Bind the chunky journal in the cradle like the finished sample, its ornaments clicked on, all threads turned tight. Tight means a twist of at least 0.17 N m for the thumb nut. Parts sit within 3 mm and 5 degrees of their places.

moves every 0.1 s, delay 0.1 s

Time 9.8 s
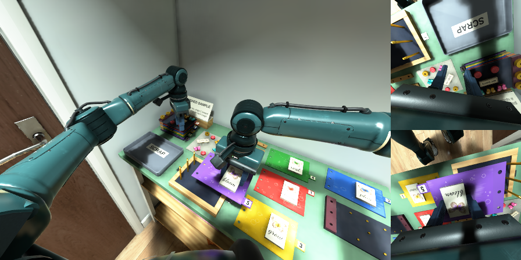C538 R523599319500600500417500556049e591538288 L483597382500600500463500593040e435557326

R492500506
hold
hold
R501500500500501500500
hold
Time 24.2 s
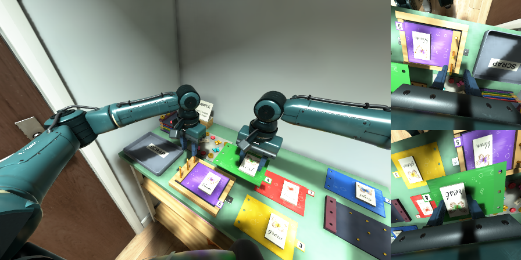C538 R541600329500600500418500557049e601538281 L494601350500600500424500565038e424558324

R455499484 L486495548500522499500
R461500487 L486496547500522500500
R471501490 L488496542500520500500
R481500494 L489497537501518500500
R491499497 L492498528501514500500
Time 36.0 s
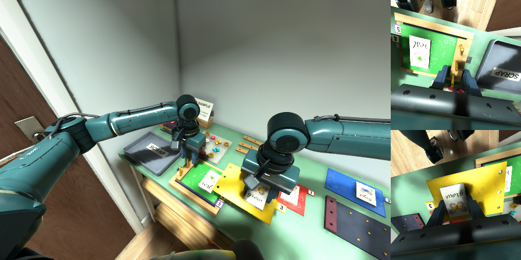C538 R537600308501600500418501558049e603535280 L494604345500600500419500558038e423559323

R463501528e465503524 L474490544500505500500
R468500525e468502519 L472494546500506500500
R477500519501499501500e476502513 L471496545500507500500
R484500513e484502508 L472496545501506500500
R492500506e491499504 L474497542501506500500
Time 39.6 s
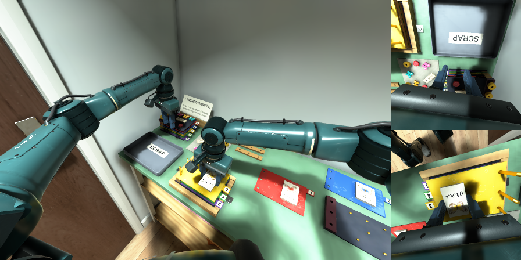C538 R511617326500600500418500557056e577546293 L471597385500600500430500572038e426552325

hold
R501498500
R503491498
R507482495e509487498
R517478490e520483493
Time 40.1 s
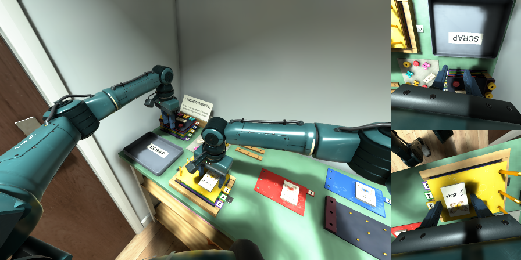C538 R512616326500600500418500557068e578546293 L471597385500600500430500572038e426552325

R527479488500499500509e528483489
R532485497500489499500e526491489
R531490510499477499500e519495491
R530497523499469500500
R530501532499466500500
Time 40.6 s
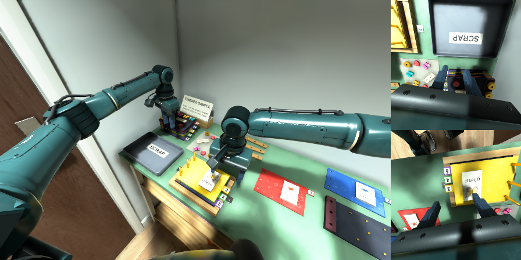C538 R525607325500600500410500543077e590539288 L471597385500600500430500572038e426552325

R530503536500465499500
R530504536500465499500
R530505537500464499500
R529507536500464500500
R528510535500464500500e489506505
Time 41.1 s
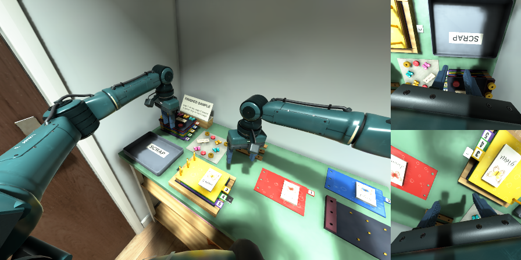C538 R542608345500600500403500475077e590544288 L471597385500600500430500572038e426552325

R527512533500464499500
R524514531500464499500
R522515527501467499500
R517512521501474500500
R511509514501481500500
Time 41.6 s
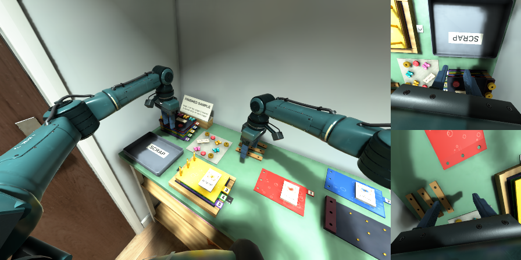C538 R554615360500600499432499426077e582548291 L471598385500600500430500572038e426552325

R505505507500490499500
hold
hold
hold
R499509501
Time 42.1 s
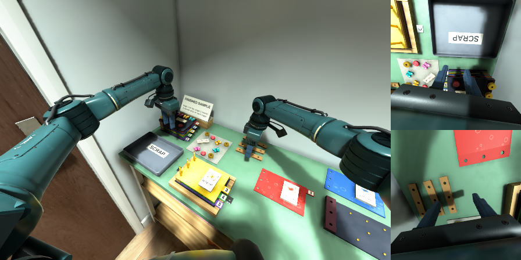C538 R557617364500600500446500416077e578551293 L471597385500600500430500572038e426552325

R498517502
R497521501
R499519501
R499518500
R500514500501500500460
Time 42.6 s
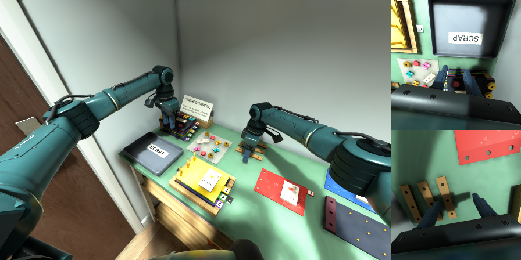C538 R557625364500600500446500416077e574555293 L471597385500600500430500572038e426552325

R500509500501500500460
R500503500500500500460
R500500500500500500460
R500500500500500500460
R500500500500500500464
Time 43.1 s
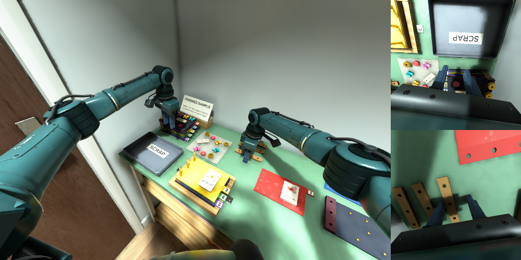C538 R556629364500600500446500416041e574558293 L471597385500600500430500572038e426552325

hold
hold
hold
hold
R500498500
R500492500
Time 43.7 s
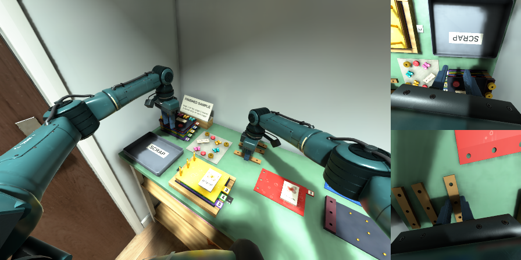C538 R556629364500600500446500416021e573558293 L471597385500600500430500572038e426552325

R499483500500501500500
R497473499500505500500
R492467497500510500500e509478501
R484464493500520501500
R476465489500528501500
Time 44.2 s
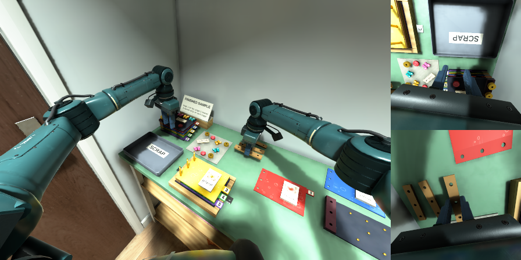C538 R555619364500600501440501420021e577551293 L471597385500600500430500572038e426552325

R468470486500532501500
R464476484500534500500
R460483483500534500500e494486501
R458487482500534501500
R457490482500535501500
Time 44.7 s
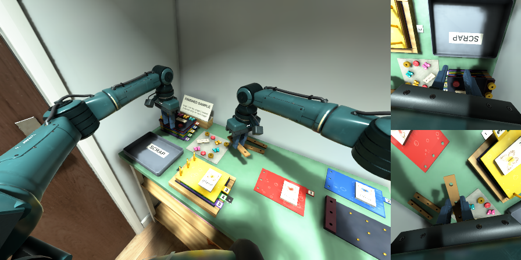C538 R536604355501600500404501471021e577541293 L471598385500600500430500572038e426552325

R457493481500534501500
R457496481500534501500e483494504
R458498482500534501500e482494503
R460499483500532501500
R465499485500528500500
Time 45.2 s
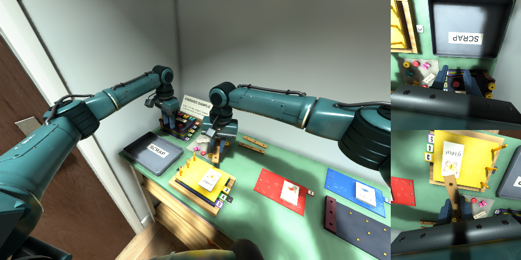C538 R514601345500600500405500532021e568538295 L471597385500600500430500572038e426552325

R473500488500521500500
R482500492500514500500
R492500497500507501500
R498500499
R500500500
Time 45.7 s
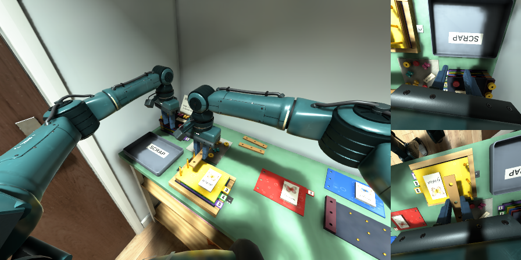C538 R503600341500600500418500557021e563538296 L471597385500600500430500572038e426552325

hold
R499500500
R492501500
R484502500
R477503500
R475504500
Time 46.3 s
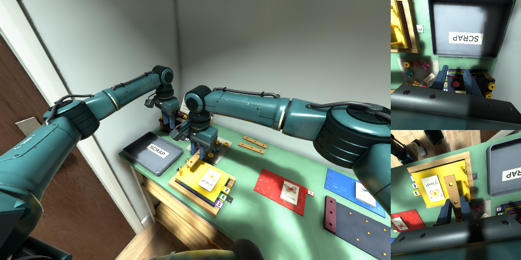C538 R499601340500600500418500557021e558539296 L471597385500600500430500572038e426552325

R479506500501500500500
R487507501
R494507501
R498507500e497501500
R500507499e498501501
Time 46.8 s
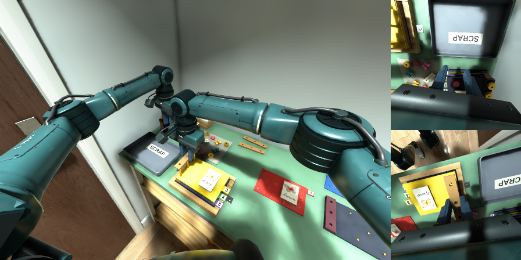C538 R491604341500600500418500557021e551541296 L471597385500600500430500572038e426552325

R500507500e500502500
R500507500
R500507500
R500505500
hold
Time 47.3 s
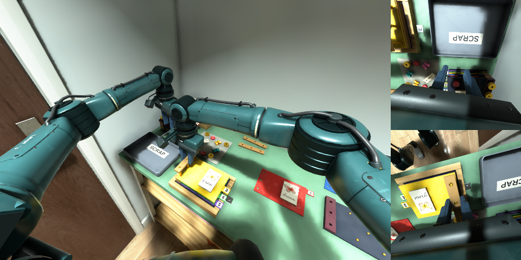C538 R491608340500600500418500557021e551543296 L471598385500600500430500572038e426552325

hold
hold
R500508500
R500516500
R500519500
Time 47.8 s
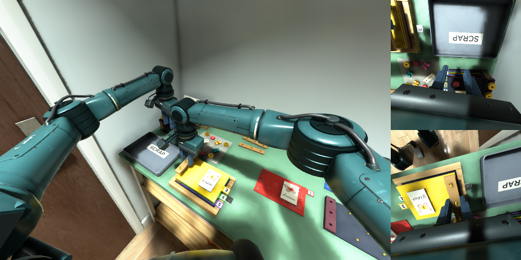C538 R491611340500600500418500557021e551544296 L471598385500600500430500572038e426552325

R500516500
R501512500
R500509500500500500517
R500505500
hold
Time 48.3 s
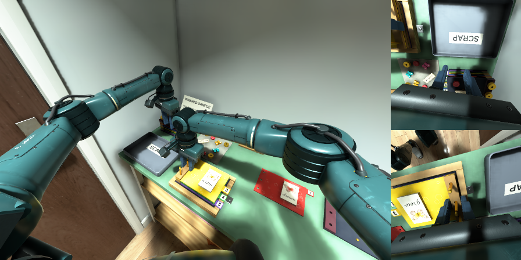C538 R491617340500600500418500557030e550548296 L471598385500600500430500572038e426552325

hold
R501498500
R501489502
R503478504500501500530
R508467508e504480501 Le500501500
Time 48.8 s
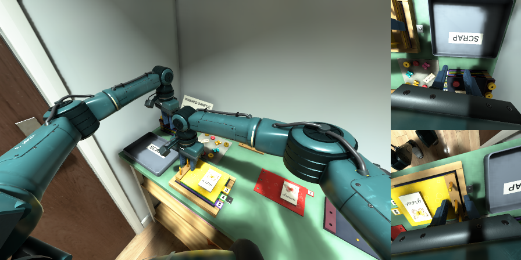C538 R491615341500600500418500557038e551548296 L471598385500600500430500572038e426552325

R517463510
R533474504
R548491496
R556500492500501500500e555494494
R556501491e553495490
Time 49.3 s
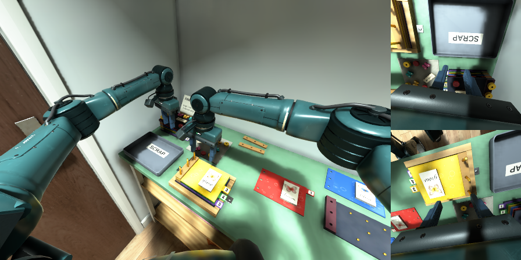C538 R507602342500600501418499558068e563539296 L471597385500600500430500572038e426552325

R555501491499501500500e549496487
R555502491499501500500e546497484
R556502491499502499500
R556501491
R556501491
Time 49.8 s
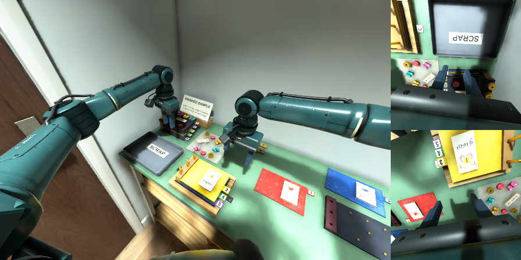C538 R537603338500600500420500560068e590537288 L471597385500600500430500572038e426552325

R555501491500501500500
R555501491e534499474
R555501491500501500500e531498473
R555501491499501500500e527499474
R556502491e525501473
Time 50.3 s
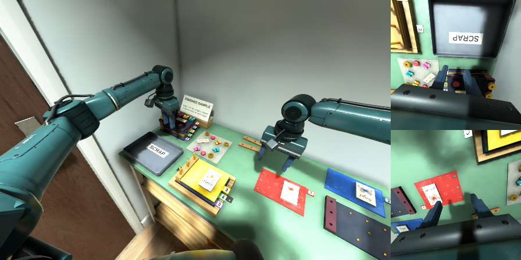C538 R567604333500600501421499561068e610538274 L471597385500600500430500572038e426552325

R555502491500501499500e522503474
R556502491500502499500e520503474
R556502491e517503476
R555504491500501500500e515502476
R555507491500501500500e512502480
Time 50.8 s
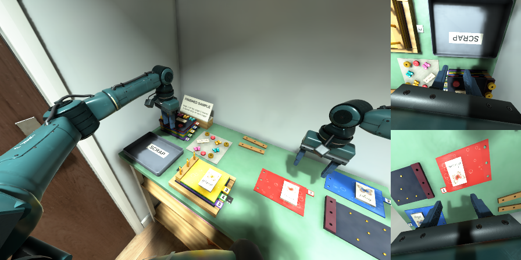C538 R596605329500600500422500563068e621539260 L471597385500600500430500572038e426552325

R555508491e510505483
R555510491500501500500e508507486
R554512491e506506489
R554513491500502499500
R552514491
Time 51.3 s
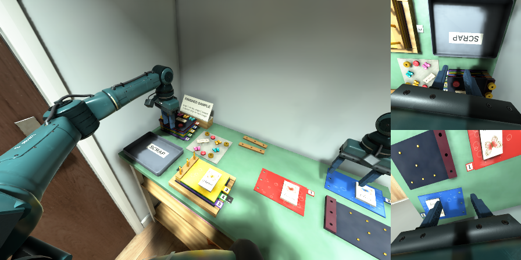C538 R629610324500600500423500564068e627542250 L471597385500600500430500572038e426552325

R548514492
R542513493500501500500
R530510496
R519506497
R509503499500500499500
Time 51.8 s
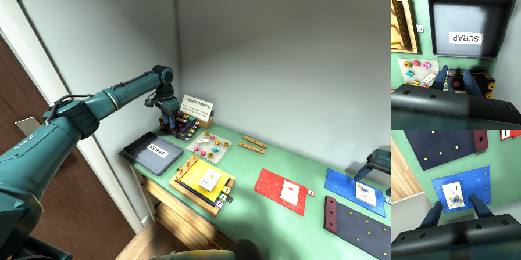C538 R647616321499600500424499565068e627546250 L471597385500600500430500572038e426552325

R503501499
hold
hold
R500508500
R500516500
R500519500
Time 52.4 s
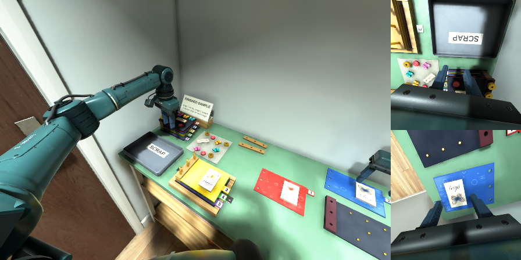C538 R649619321500600500424500566068e626548251 L471597385500600500430500572038e426552325

R500518501
R500516501
R500513500
R501507500
hold
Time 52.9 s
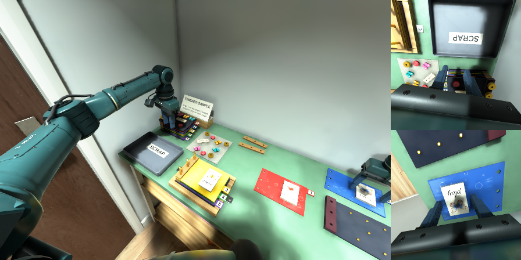C538 R649627321500600500425500566068e625551252 L471597385500600500430500572038e426552325

hold
R499500500500500500469
hold
hold
hold
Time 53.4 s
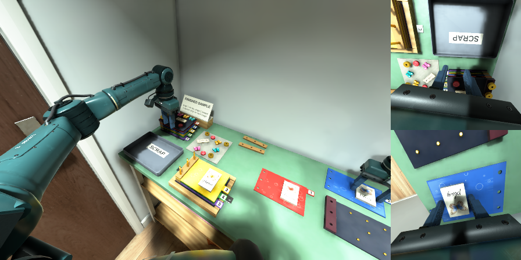C538 R649628321500600500425500566050e625551252 L471597385500600500430500572038e426552325

hold
hold
R500498500
R500491500e501492499
R499481500
R494470500
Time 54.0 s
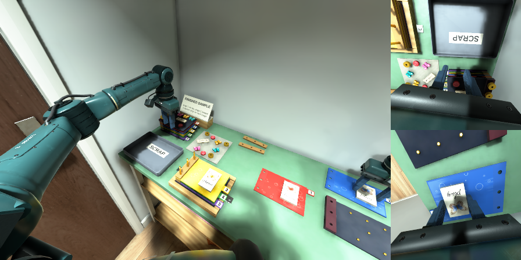C538 R649626321500600500424500566049e625550252 L471597385500600500430500572038e426552325

R487462500
R474461500500499500500
R463464500
R455472501500498501500
R450479501e500487499
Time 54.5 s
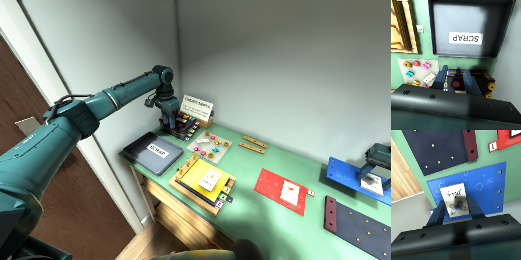C538 R639608321501600501424500565049e628542247 L471597385500600500430500572038e426552325

R447486501
R446491501499499500500
R445494501
R444496501500498501500
R444498501
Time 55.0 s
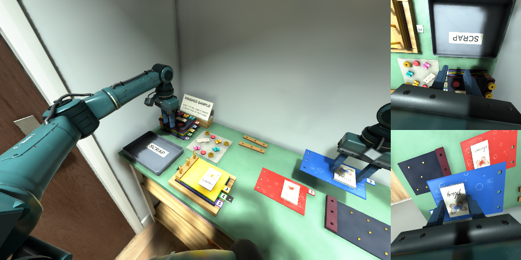C538 R611599321501600500422501563049e627537248 L471596385500600500430500572038e426551325

R445500501e491496519
R446501501500499500500e488495523
R445500501500498500500e486497525
R445500501e484499526
R445500501500498501500e481496527
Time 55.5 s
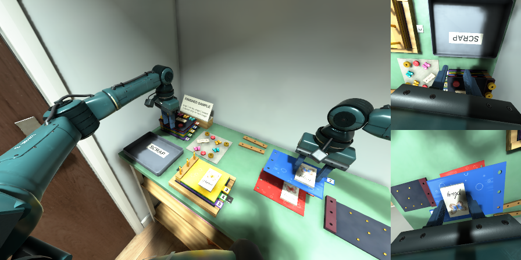C538 R581600321501600500421501561049e622536259 L471597385500600500430500572038e426552325

R444500501
R445499501
R445500501500499500500
R445500501
R444500501501498501500e465497529
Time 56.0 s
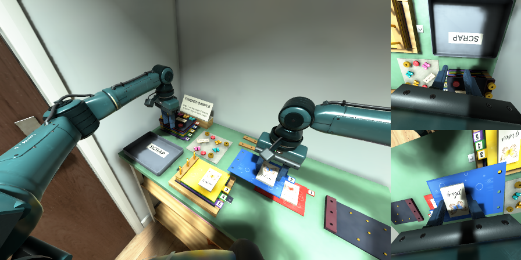C538 R552600321501600500420501559049e610535274 L471597385500600500430500572038e426552325

R446500501
R450500500
R456500500500499500500
R468500500
R479500500
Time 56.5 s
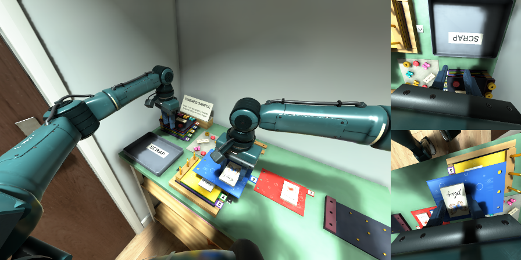C538 R525600321500600500418500558049e591535287 L471597385500600500430500572038e426552325

R490500500
hold
hold
hold
R491500507
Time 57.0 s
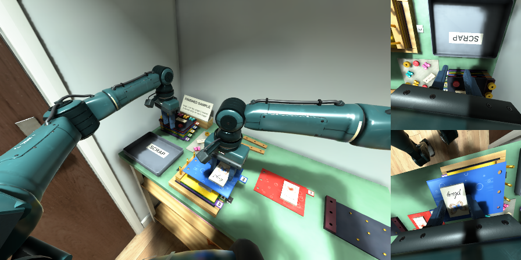C538 R519600321500600500418500557049e587535289 L471597385500600500430500572038e426552325

R482501512
R480504513e478501508
R484507510
R492507506
R498506502
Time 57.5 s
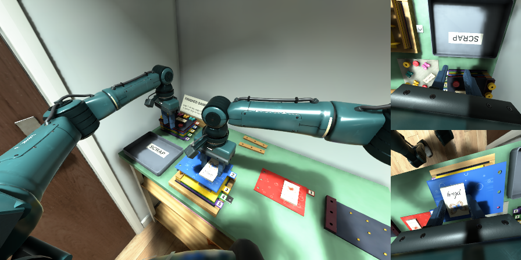C538 R511602326500600500418500557049e578536292 L471597385500600500430500572038e426552325

R500507500
R500508500
R500507500
R500506500
R500504500
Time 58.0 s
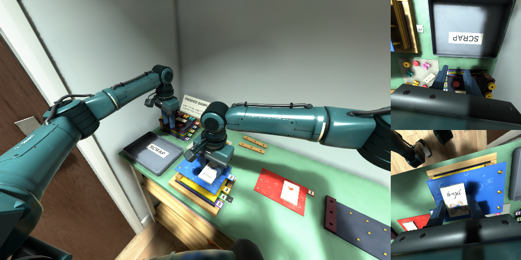C538 R511606326500600500418500557049e578539293 L471597385500600500430500572038e426552325

hold
hold
hold
R500507500
R500513500
R500515500
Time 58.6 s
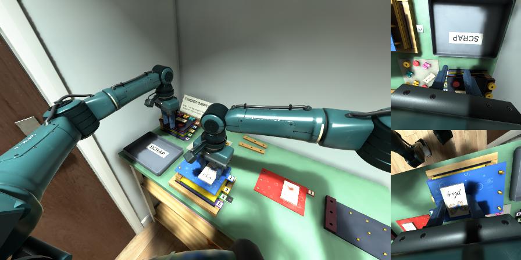C538 R511608326500600500418500557049e577540293 L471597385500600500430500572038e426552325

R500512500
R500509500
R500507500500500500519
R500504500
hold
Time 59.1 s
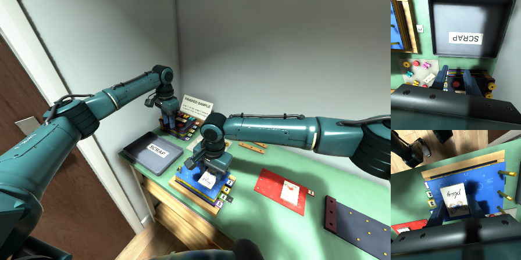C538 R511614326500600500418500557059e577543293 L471597385500600500430500572038e426552325

hold
R501499499
R503491498
R507483495
R517478489e521482492
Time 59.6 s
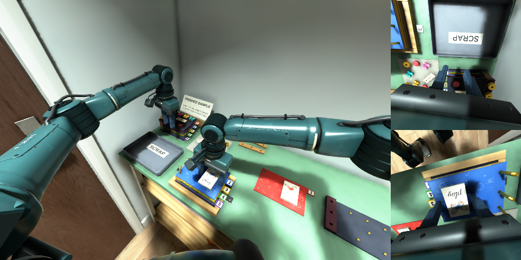C538 R512613326500600500418500557068e578542293 L471597385500600500430500572038e426552325

R529478483
R539481482500499500500
R545486484499497500500
R549491488499496500500
R550494490500496500500
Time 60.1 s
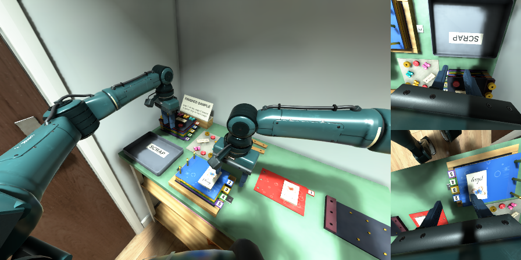C538 R528602319500600500417500556068e594535285 L471597385500600500430500572038e426552325

R550496491500496500500e537496470
R550496492499497500500e532496470
R550496492499497499500e532499467
R551496492500496499500e529501466
R551496492500496500500e526501465
